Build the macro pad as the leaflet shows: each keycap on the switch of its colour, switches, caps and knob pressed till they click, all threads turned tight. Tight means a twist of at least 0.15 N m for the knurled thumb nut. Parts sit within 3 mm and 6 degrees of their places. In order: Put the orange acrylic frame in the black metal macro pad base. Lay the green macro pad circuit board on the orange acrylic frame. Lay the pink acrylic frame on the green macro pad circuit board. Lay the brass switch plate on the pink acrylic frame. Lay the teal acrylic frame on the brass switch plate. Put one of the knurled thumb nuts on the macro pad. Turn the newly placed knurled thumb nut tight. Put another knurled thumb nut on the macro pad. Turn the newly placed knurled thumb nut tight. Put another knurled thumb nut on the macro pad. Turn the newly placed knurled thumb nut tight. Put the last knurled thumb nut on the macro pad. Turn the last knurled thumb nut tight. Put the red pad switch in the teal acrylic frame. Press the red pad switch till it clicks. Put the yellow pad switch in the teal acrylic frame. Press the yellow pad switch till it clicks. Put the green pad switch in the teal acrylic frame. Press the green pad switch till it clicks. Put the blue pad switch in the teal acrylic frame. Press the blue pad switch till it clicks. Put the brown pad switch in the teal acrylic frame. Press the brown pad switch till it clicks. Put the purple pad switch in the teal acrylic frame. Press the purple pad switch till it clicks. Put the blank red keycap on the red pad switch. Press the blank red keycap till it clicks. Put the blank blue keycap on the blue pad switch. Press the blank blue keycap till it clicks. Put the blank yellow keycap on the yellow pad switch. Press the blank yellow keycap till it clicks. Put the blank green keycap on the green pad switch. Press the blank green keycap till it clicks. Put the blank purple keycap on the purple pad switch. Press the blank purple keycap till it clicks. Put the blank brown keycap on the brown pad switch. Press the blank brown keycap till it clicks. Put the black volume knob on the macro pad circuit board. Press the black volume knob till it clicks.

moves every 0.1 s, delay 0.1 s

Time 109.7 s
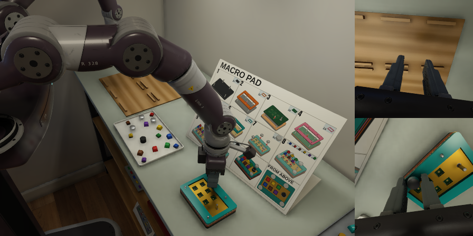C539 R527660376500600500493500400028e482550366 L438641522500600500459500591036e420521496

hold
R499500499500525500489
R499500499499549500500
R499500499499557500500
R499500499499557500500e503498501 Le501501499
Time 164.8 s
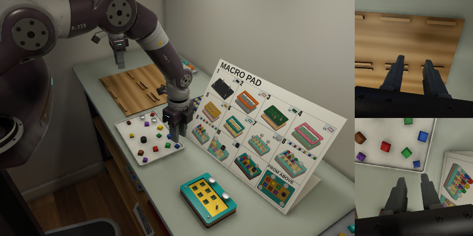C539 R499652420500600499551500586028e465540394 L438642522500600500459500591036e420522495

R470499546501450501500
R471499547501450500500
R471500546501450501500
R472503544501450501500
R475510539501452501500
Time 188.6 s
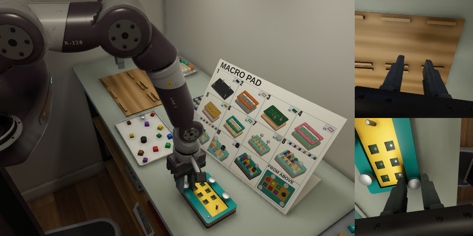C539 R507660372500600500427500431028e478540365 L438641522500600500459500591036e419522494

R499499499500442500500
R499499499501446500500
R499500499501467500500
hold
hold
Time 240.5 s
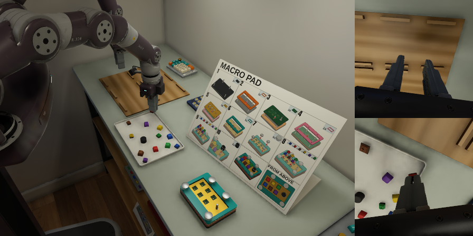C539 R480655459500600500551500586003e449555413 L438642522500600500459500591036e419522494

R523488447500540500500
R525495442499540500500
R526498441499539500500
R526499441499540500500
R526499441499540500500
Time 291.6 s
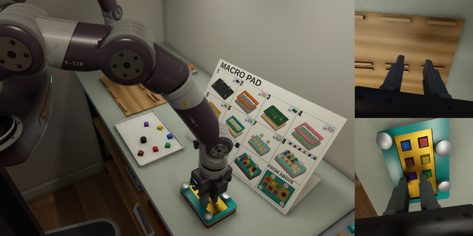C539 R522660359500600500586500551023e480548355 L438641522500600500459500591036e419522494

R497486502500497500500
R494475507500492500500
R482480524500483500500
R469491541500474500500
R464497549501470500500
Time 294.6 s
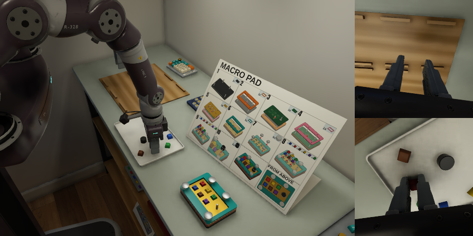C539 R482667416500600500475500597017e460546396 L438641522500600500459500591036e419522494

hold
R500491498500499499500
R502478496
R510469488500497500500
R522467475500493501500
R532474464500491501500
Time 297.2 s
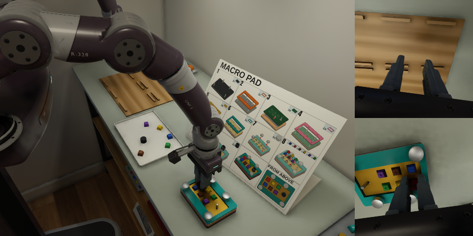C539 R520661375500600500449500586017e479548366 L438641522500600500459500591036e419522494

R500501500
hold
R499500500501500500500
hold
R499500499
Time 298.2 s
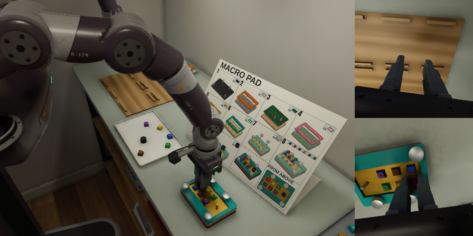C539 R520661375500600500449500586017e479548365 L438641522500600500459500591036e419523494

hold
R500500499500500500510
R500500499500500500504
R500498499
R499495500
R499492500
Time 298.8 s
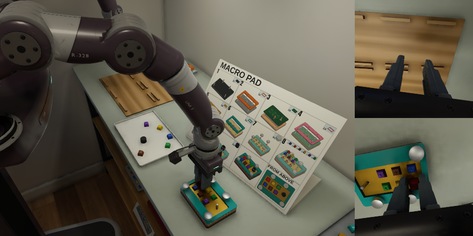C539 R520661375500600500449500586021e479548365 L438642522500600500459500591036e419523494

R500489500
R500490500
hold
hold
hold
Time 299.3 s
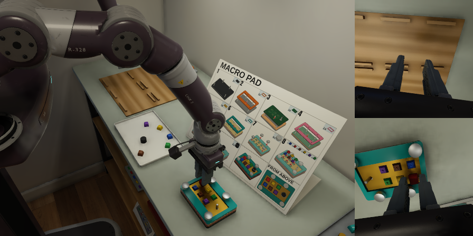C539 R520657376500600500449500586021e478545365 L438641522500600500459500591036e419522494

R500499499500500500479
hold
R499499499
hold
R499502499
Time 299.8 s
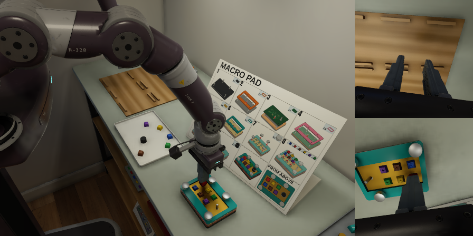C539 R520657376500600500449500586000e478545365 L438641522500600500459500591036e419522494

R499507499
R500510499
R500510499
R499511499
R499514498
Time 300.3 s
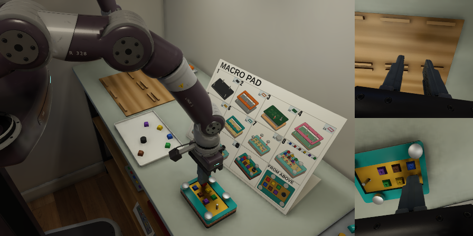C539 R520659376500600500449500586000e479548366 L438641522500600500459500591036e419523494

R499515498
hold
R499510498
R499501498
R502492500
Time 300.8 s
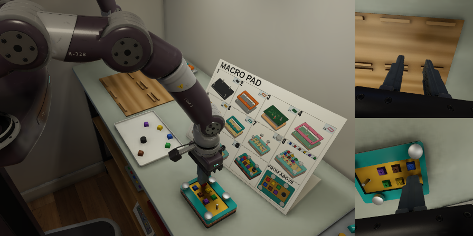C539 R520659376500600500449500586000e479548365 L438642522500600500459500591036e419523494

R506483503
R506482504
R502489501
hold
hold
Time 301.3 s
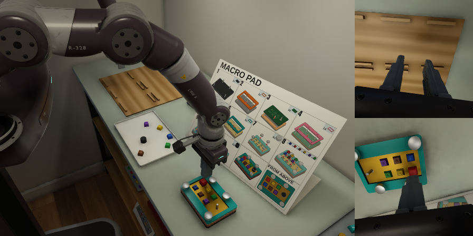C539 R522653377500600500449500586000e478544366 L438641522500600500459500591036e419522494

hold
hold
R493497511500501499525
R486496525500502499500
R479497539500503500500
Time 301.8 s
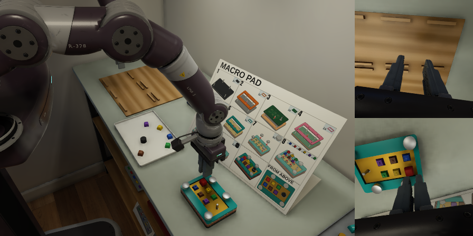C539 R520653382500600500450500587025e477542369 L438641521500600500459500591036e419522494

R474498550500503500500
R472499555500503500500
R471499555500504500500
R471499555500504501500
R472500554501504501500
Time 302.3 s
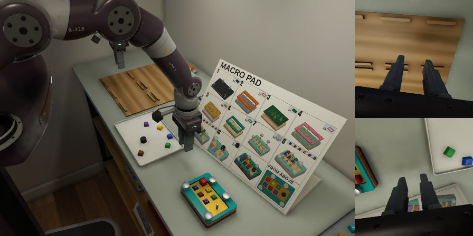C539 R505653412500600499456501590025e468542388 L438641522500600500459500591036e419522494

R473505552501504500500
R475511547501504500500
R483518531501503500500
R492522515
R497515504
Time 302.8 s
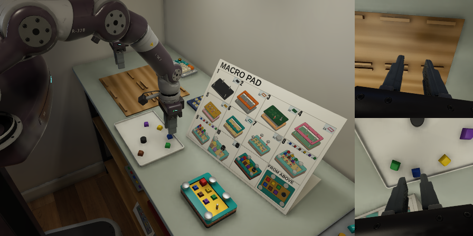C539 R495660432500600499461501592025e461551400 L438642522500600500459500591036e419522494

hold
hold
hold
R499499499500486500500
R500500499500470500500
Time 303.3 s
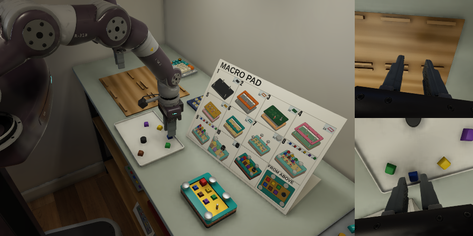C539 R495661433500600500454500589025e461552401 L438641522500600500459500591036e419522494

R500500498501460500500
R499499498501454500500
R498498498500451500500
R498499499500451500500
R499499499500451501500
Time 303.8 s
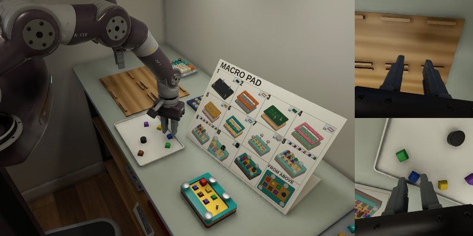C539 R494661432500600500403500524025e461551401 L438641522500600500459500591036e419522494

R499499498500453501500
R499499498501460500500
R499499499501470500500
R499499499500483500500
hold
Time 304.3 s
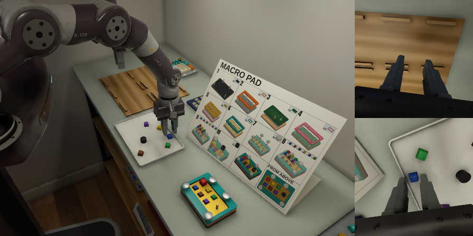C539 R494661432500600500408500461025e461551400 L438641522500600500459500591036e419522494

hold
R500505499
R500511498
R497509497
R495503497
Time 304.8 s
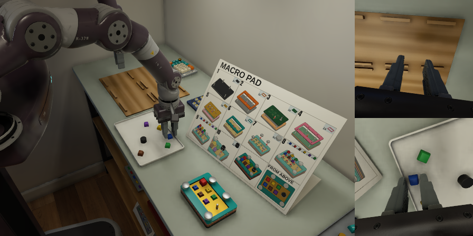C539 R494665432500600500408500460025e461554401 L438642522500600500459500591036e419522494

R493500496
R492499496
R493498496
R495497497
R498492499
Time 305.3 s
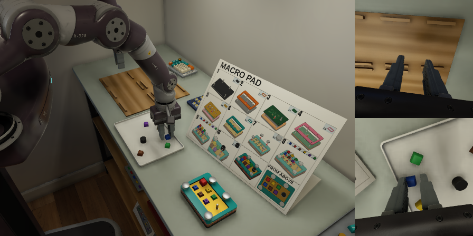C539 R491664431500600500408500460025e460552401 L438641522500600500459500591036e419522494

R502488500
R502491500
hold
hold
hold
R500499499500514500500
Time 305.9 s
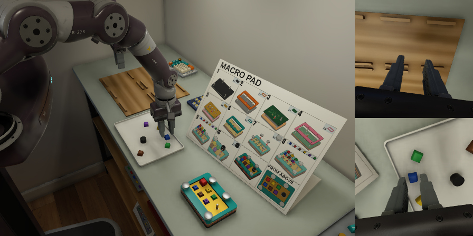C539 R492661431500600500408500460025e460550400 L438641522500600500459500591036e419522494

R500499499500530500500
R500499499500540499500
R500499499500545499500
R500499499500548500500
R501499499500548500500
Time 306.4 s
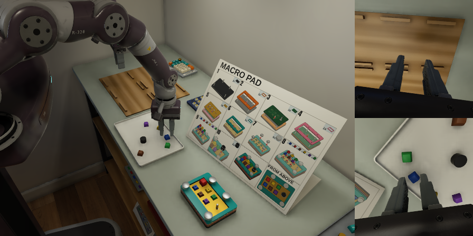C539 R492661431500600500403500524025e460550400 L438641522500600500459500591036e419522494

R501499499500548500500
R500499499500547500500
R500499499500540500500
R500499500500530500500
R500499500500516500500
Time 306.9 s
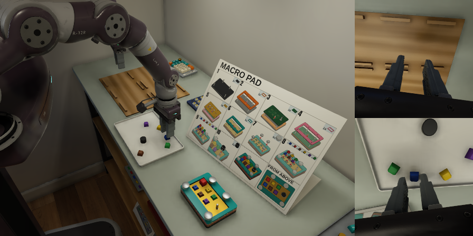C539 R493661431500600500451500587025e461550400 L438641522500600500459500591036e419522494

R500499499500505499500
hold
R499499499500500500500
hold
hold
R499505499
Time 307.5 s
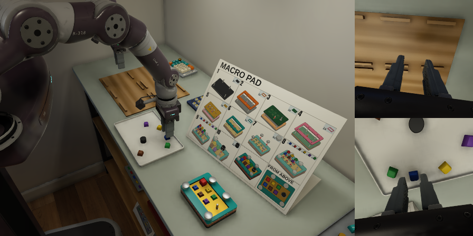C539 R493661431500600500460500592025e461550400 L438641522500600500459500591036e419522494

R498511498
R499512498
R499510499
R499505499
hold
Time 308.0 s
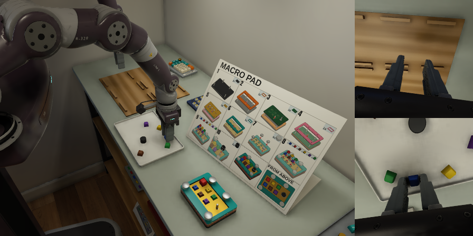C539 R493667431500600500460500592025e461555401 L438641522500600500459500591036e419522494

hold
hold
R499499499500500500488
hold
hold
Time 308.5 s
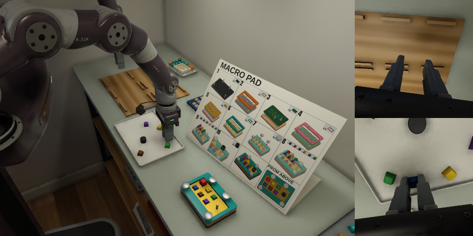C539 R492667431500600500460500592017e461555401 L438641522500600500459500591036e419522494

hold
R500492498
R501480496
R504470487500499500500
R509466472500497500500
R515473459500497501500
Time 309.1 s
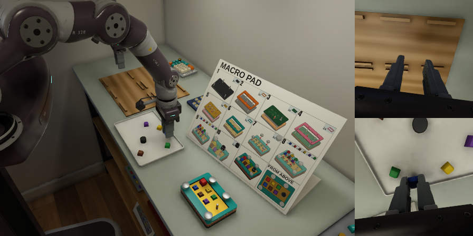C539 R494658428501600500458500591017e462544397 L438642522500600500459500591036e419522494

R519486450500498501500
R520496444499497500500
R520500443499497500500
R520500443499497500500
R521499444
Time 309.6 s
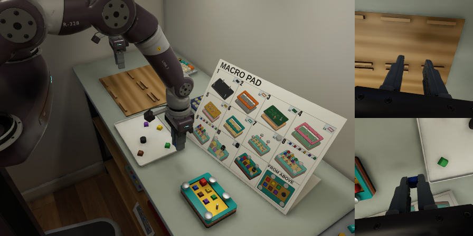C539 R505653400499600501454499589017e470538379 L438641522500600500459500591036e419522494

R520500444500498500500
R520500445500497500500
R516505455499497499500
R509513473
R503514488
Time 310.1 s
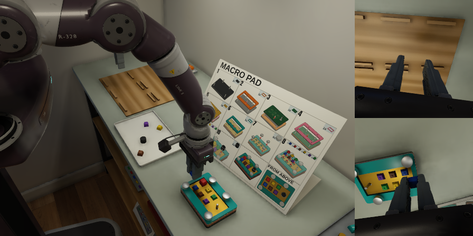C539 R515654374500600500450499586017e476541364 L438641521500600500459500591036e419523494

R500508496
hold
hold
hold
R500502499
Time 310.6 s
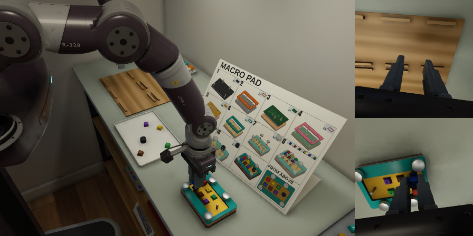C539 R515657373500600500450500586017e477542364 L438641522500600500459500591036e419522494

R500505499
R499505500501500500500
R499504500
R499504498
R500503498
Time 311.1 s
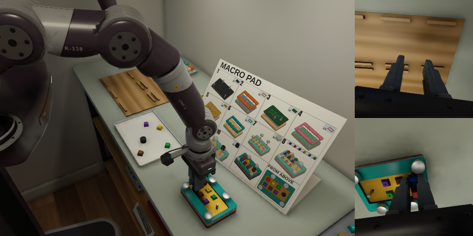C539 R515660373500600500450500586017e478545364 L438641522500600500459500591036e419522494

R500502499
hold
R500499500
hold
R499500500
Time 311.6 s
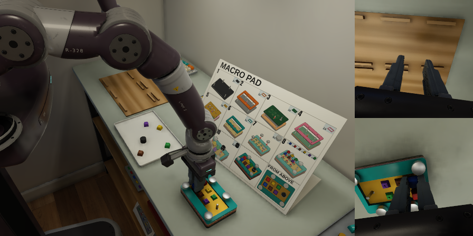C539 R515661373500600500450500586017e478545364 L438641522500600500459500591036e419523494

R499500500500500500500
R499500499
R499499498
R500499498
hold
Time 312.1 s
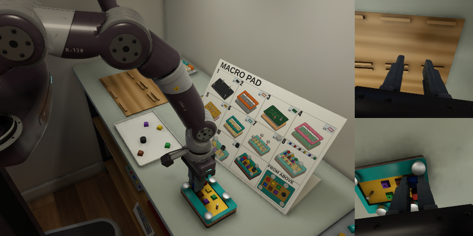C539 R515661373500600500450500586017e478545364 L438642522500600500459500591036e419523494

hold
R500499499
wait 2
R500499499500500500510
R500499499500500500504
R500498499
R499495499
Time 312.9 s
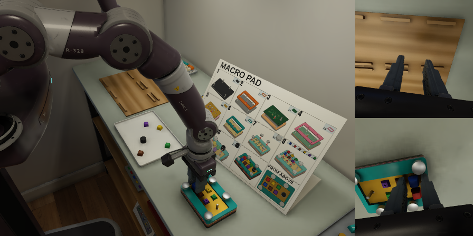C539 R515661373499600500450499586021e478545364 L438641522500600500459500591036e419522494

R498492499
R497489499
R497491499
R499495499
hold
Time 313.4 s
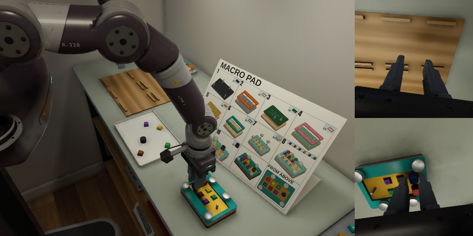C539 R515657373500600500450500586021e477542364 L438641522500600500459500591036e419522494

hold
R499499499500500500479
R499499499
hold
hold
R500502499
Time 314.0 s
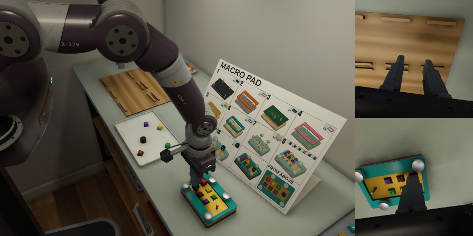C539 R515657373499600500450500586000e477542364 L438641522500600500459500591036e419522494

R500508499
R499511499500500499500
R499509499
R499510499
R499513499
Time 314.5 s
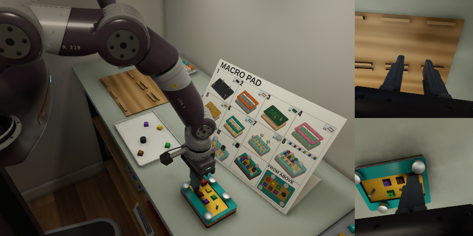C539 R515659373501600500450500586000e477544364 L438641522500600500459500591036e419523494

R499514499
hold
R499509499
R499500499
R502491500
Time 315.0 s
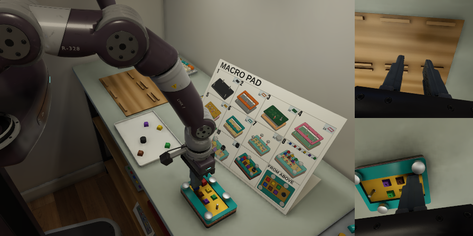C539 R515659373500600500450500586000e477544364 L438642522500600500459500591036e419523494

R506482503
R506481504
hold
R500497499
hold
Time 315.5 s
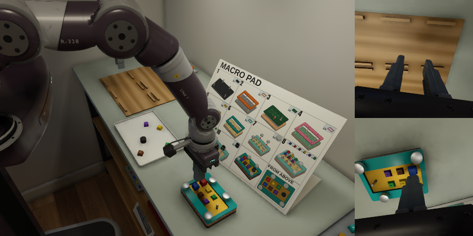C539 R517653374500600500450500586000e477540364 L438641522500600500459500591036e419522494

hold
hold
R494497509500498500525
R489495520500496500500
R483496533500493500500
